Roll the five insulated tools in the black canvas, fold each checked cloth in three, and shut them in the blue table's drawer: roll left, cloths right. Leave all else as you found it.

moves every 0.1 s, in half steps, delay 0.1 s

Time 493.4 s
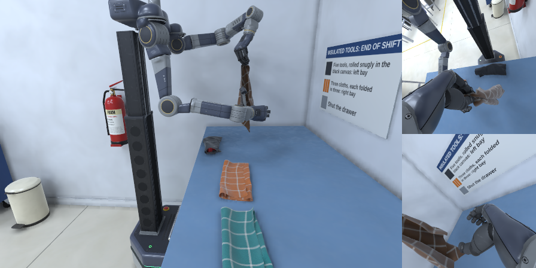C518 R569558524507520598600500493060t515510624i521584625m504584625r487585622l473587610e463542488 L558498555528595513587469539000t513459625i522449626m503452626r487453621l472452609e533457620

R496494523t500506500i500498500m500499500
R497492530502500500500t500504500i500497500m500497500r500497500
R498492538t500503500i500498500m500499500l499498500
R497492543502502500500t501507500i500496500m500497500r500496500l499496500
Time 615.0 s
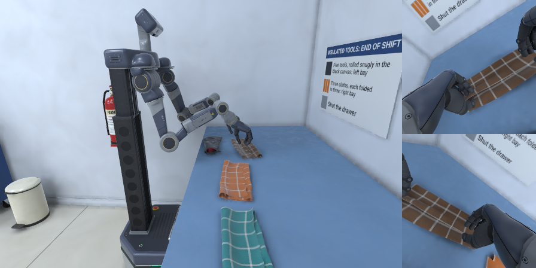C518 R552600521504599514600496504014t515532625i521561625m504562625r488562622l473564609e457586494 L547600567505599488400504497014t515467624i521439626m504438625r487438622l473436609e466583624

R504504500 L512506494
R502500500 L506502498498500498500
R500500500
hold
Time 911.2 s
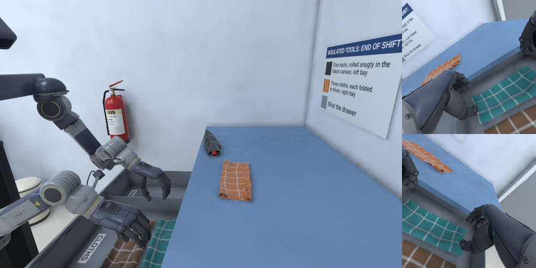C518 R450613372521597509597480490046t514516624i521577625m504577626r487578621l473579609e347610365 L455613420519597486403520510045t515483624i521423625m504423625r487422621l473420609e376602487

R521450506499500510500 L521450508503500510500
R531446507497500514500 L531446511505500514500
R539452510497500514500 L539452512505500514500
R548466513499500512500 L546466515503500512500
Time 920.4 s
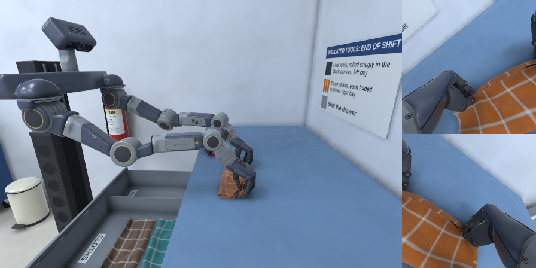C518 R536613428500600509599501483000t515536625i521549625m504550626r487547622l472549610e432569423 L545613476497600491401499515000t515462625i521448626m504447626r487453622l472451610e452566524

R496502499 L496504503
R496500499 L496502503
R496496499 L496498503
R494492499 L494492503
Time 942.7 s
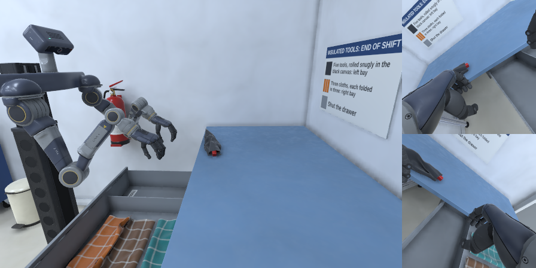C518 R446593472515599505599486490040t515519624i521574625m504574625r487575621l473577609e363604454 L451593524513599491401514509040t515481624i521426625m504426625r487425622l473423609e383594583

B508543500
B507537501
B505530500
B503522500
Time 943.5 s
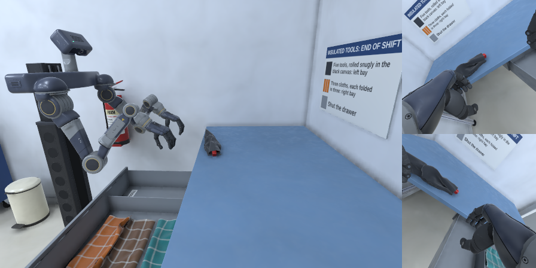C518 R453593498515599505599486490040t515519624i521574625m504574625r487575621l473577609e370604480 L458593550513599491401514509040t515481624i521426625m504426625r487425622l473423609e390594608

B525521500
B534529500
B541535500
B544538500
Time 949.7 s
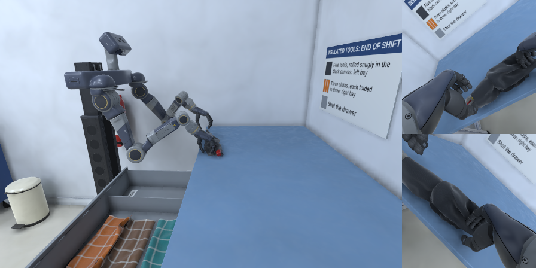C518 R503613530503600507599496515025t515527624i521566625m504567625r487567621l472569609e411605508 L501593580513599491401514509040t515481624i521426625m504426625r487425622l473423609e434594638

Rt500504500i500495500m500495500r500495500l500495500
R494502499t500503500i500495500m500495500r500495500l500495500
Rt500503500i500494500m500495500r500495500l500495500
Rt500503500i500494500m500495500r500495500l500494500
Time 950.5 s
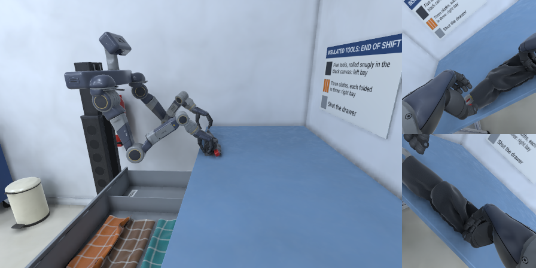C518 R502613530503600507599496515002t515536624i521552625m504554625r487554622l472554609e410605508 L501593580513599491401514509040t515481624i521426625m504426625r487425622l473423609e434594638

Rt500504501i500495499m500496501r500495500
R498502498t500504500m500495500r500496500
Rt500506500m500496500
Rt500508499
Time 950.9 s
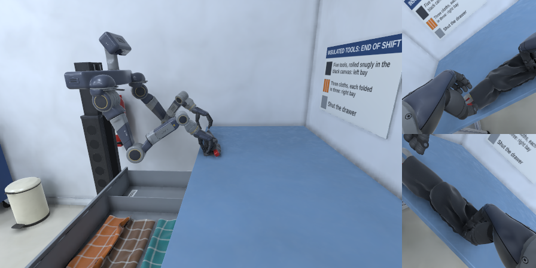C518 R502613530503600507599496515000t515538625i521549625m504548625r487548622l472549609e411605508 L501593580513599491401514509040t515481624i521426625m504426625r487425622l473423609e434594638

hold
hold
R496500500t501512495i499493497m501497499
R496496500t502520492i499489496m501495498
R498488500t503522490i498487494m501494497
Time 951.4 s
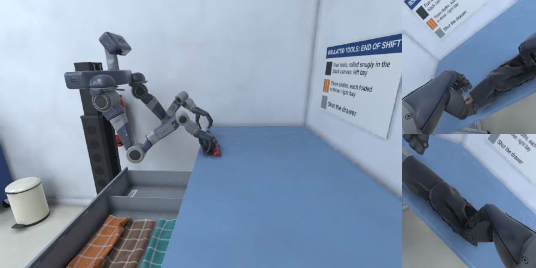C518 R502613530503600507599496515000t515541625i521550626m504547625r487547622l472549609e411605508 L501593580513599491401514509040t515481624i521426625m504426625r487425622l473423609e434594638

R498482500
R498476500
R498470500
R500470498
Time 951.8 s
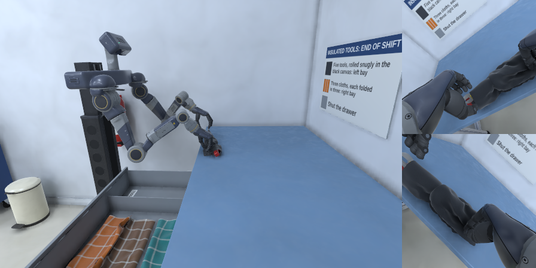C518 R502610530503600507599496515000t514543624i518551626m505547625r487547622l472549609e412604508 L501593579513599491401514509040t515481624i521426625m504426625r487425622l473423609e434594638

R500472498
R504472500
R506472499t502508498i502495498m500501499r500504500l500502500
R512472497t501507497m499502499l500504500
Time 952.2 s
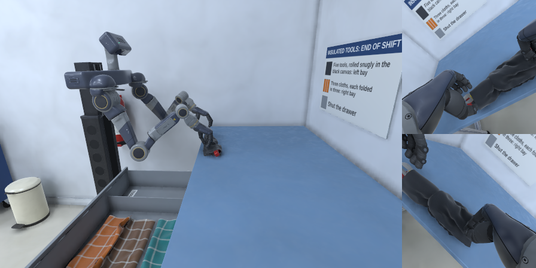C518 R502604529503600507599496515000t514543624i518551626m505547625r487547622l472549609e416602508 L501593579513599491401514509040t515481624i521426625m504426625r487425622l473423609e434594638

R516474496t501505498i502497499m499502500
R516478496t500502499i501498499
R514482497t500503499i500497499
R510486497
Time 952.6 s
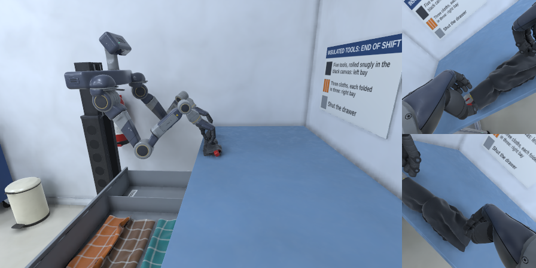C518 R506598529503600507599496514000t515543624i521552626m504550625r487551622l473553609e422599507 L501593580513599491401514509040t515481624i521426625m504426625r487425622l473423609e434594638

R508488499
hold
hold
hold
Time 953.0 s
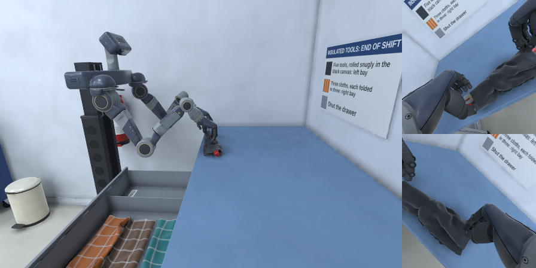C518 R508596528503600507599496515000t514543624i521552626m504550625r487551622l472553609e424597507 L501593580513599491401514509040t515481624i521426625m504426625r487425622l473423609e434594638

Ri500497499
hold
hold
Rt500503499
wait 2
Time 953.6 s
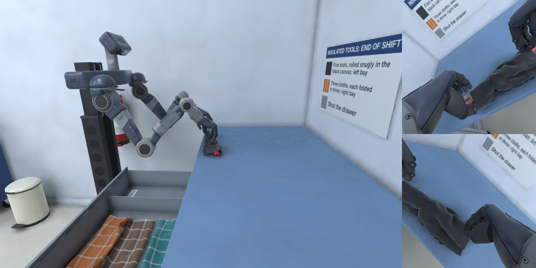C518 R508596529503600507599496515000t514543624i522552626m504550625r487551622l472553609e424597507 L501593580513599491401514509040t515481624i521426625m504426625r487425622l473423609e434594638

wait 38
R498498502 L498498504
R496498504500502500500 L499496508
R493500511500506500500t500500499i499499499m500501500r500501500l500501500 L501494512498500500500
R489500515502506500500t500497500i500502500m500504500r500503500l500503500 L502494518
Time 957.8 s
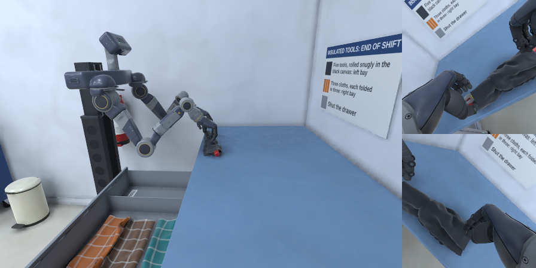C518 R508596529503600507599496514000t514543624i522552626m504550625r487551622l472553609e424597507 L501593580513599491401514509040t515481624i521426625m504426625r487425622l473423609e433594639

R488502519502508500500t500490500i500509500m500510501r500508500l500509500 L502492524
R488504521500508500500t500494500i500505500m500506500r500505500l500505500 L505492526498502500500
R486504523500508500500t500491500i500509500m500509500r500508500l500508500 L505492528
R486504523502510500500t500496500i500504500m500504500r500505500l500504500 L505492528498500500500
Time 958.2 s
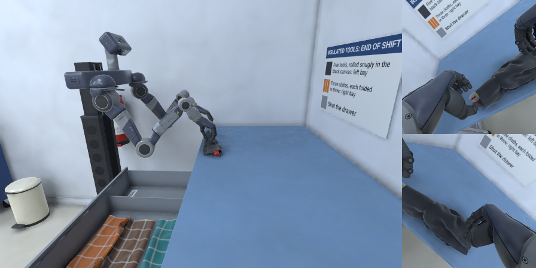C518 R506597533503600508600496508007t514536624i522558626m504557625r487557621l473560609e423599509 L502592585513599490401514510040t515481624i521426625m504426625r487425622l473423609e432595641

R484508524502510500500t501493500i500507500m500507500r500508500l500507500 L505492528496500500500
R482512526500510500500t501496501i499503500r500504500 L507492529
R482518526500512500500t500494501i499505500m500506500r500506500l500506500 L507494531496500500500
R483524528500512500500 L507494533
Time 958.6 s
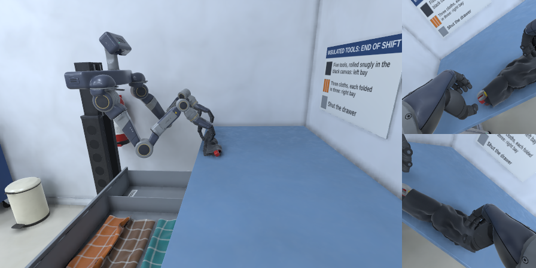C518 R503599538504600509600496500021t515529624i521565626m504565625r487565621l473567610e420600512 L504590591512598488401514510040t515481624i521426625m504426625r487425622l473423609e430595643

R486526523500512500500t500495500i500505500m500505500r500505500l500505500 L505494526496502500500
R490526517500512500500 L502496518
R493528509 L501498510
R496526502500502502500 L498498504
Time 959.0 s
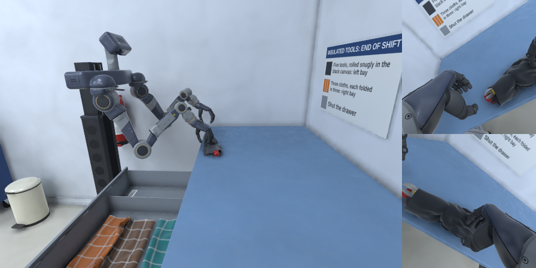C518 R500605544505600508600496491032t515523625i521570626m503570625r487571622l473573610e416603514 L505589597512598485401514510040t515481624i521426625m504426625r487425622l473423609e428595645

R498526500
R500526500 L498498500
R500522500i500501500
R500518500500500502500m501500500
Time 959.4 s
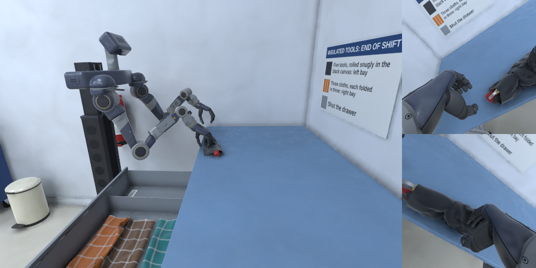C518 R500611544504600508599497490033t515523625i521570626m503571625r487571622l473573610e413604514 L506589598512598485401514510040t515481624i521426625m504426625r487425622l473423609e428595645

R500514500
R500510500i501501500
hold
hold
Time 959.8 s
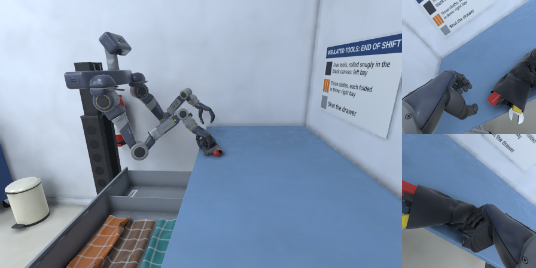C518 R500614545503600508599498490033t515522625i521571625m504571625r487571621l473573610e412604513 L506589598512598485401514510040t515481624i521426625m504426625r487425622l473423609e428595645

Ri500501500m500501501
hold
hold
Rm500502501
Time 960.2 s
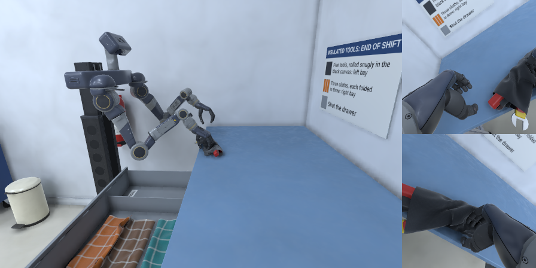C518 R500614545503600508599498490034t515522625i521571625m504571625r487571621l473573610e412604513 L506589598512598485401514510040t515481624i521426625m504426625r487425622l473423609e428595645

hold
Rm499502501
hold
hold
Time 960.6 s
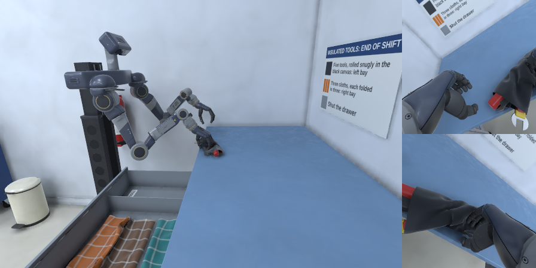C518 R500614545503600508599498490034t515522625i521571625m504571625r487571621l473573610e412604513 L506589598512598485401514510040t515481624i521426625m504426625r487425622l473423609e428595645

hold
Ri499501500
hold
hold
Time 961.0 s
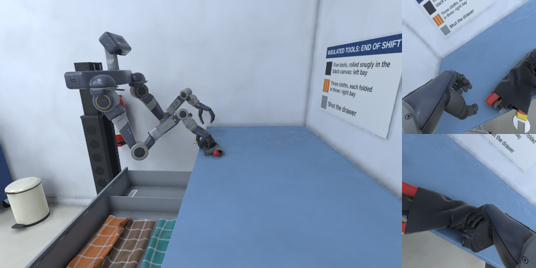C518 R500614545503600508599498490034t515522625i521572625m504571625r487571621l473573610e412604513 L506589598512598485401514510040t515481624i521426625m504426625r487425622l473423609e428595645

Rm500502501
hold
Ri501500500m501503501
hold
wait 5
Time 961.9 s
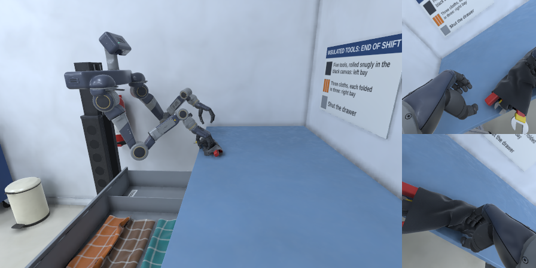C518 R500614545503600508599498490034t515522625i521572625m504571625r487571621l473573610e412604513 L506589598512598485401514510040t515481624i521426625m504426625r487425622l473423609e428595645

hold
Rm499502501
hold
hold
Ri500500501
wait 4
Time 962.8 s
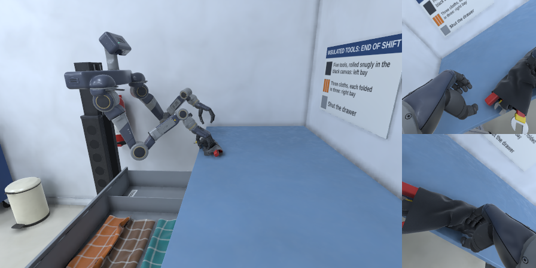C518 R500614545503600508599498490034t515522625i521571626m504571625r487571621l473573610e412604513 L506589598512598485401514510040t515481624i521426625m504426625r487425622l473423609e428595645

Ri499500500m500502501
Ri499500499
hold
Rt500506500i500493499m500496500r500495500l500496500
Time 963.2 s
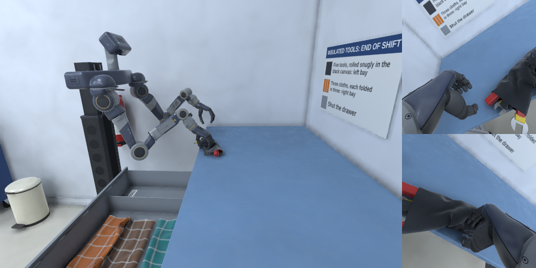C518 R500614545503600508599498490034t515522625i520571626m504571625r487571621l473573610e412604513 L506589598512598485401514510040t515481624i521426625m504426625r487425622l473423609e428595645

R502502498i501495500m500495500
R504502498t500506500i501496500m500495500r500495500l500496500
R504502498t500505500i500496500m500495500r500495500l500495500
R504502498t500505500i500496500m500496500r500495500l500495500 L498498500
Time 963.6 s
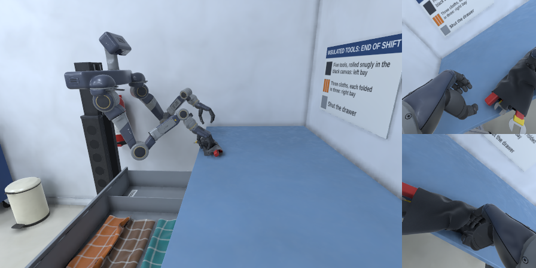C518 R501614545503600508599498490023t515528625i521566625m504567625r487566621l473570610e413604513 L506589598512598485401514510040t515481624i521426625m504426625r487425622l473423609e428595645

R506502497t500505499i500496500m500496500r500495500l500495500
R506502497t500505499i500496500m500496500r500495500l500494500
R504502498t500504500i500496500m500496501r500495500l500494500
R504500498i500496500m500497501r500495500l500494500
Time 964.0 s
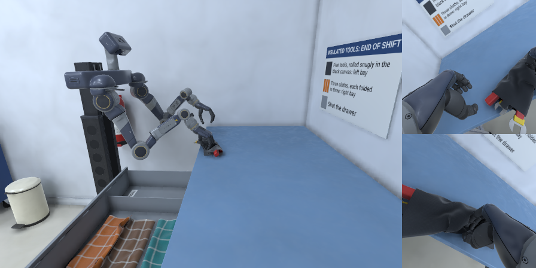C518 R503614544503600508599498490012t515534624i521560625m504561624r487560622l473563610e414604514 L506589598512598485401514510040t515481624i521426625m504426625r487425622l473423609e428595645

Rt500504500i500496500m500496500r500495500l500494500
Rt500505500i500496500m500496500r500495500l500494500
Rt500505500i500496500m500496500r500495500l500494499
Rt500506500i500495500m500496501r500495500l500494499
